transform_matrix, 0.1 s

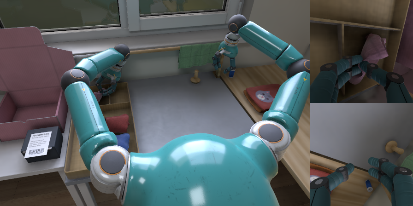R 586 -316 170, 17 -1 -98, 86 49 14, 26, tips 0 -22 146, 12 21 146, -12 21 147. L 647 266 70, -1 49 -87, 0 87 49, 0, tips 0 6 143, 12 -6 145, -12 -6 145. Base. Camera -224 179 721, 74 -15 -65, -20 -98 0
right matrix: -0.480 0.860 0.173 0.586 0.872 0.489 -0.014 -0.316 -0.096 0.145 -0.985 0.170; gripper: 0.026; thumb: 0.000 -0.022 0.146; index: 0.012 0.021 0.146; middle: -0.012 0.021 0.147
left matrix: -1.000 -0.004 -0.008 0.647 -0.007 0.873 0.488 0.266 0.005 0.488 -0.873 0.070; gripper: 0.000; thumb: 0.000 0.006 0.143; index: 0.012 -0.006 0.145; middle: -0.012 -0.006 0.145
base: 0.000 0.000 0.000

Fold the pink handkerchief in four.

right thumb: 0.000 -0.023 0.146
left matrix: -1.000 -0.002 -0.008 0.647 -0.006 0.880 0.475 0.257 0.006 0.475 -0.880 0.066; thumb: 0.000 -0.002 0.140; index: 0.012 0.000 0.143; middle: -0.012 -0.001 0.143
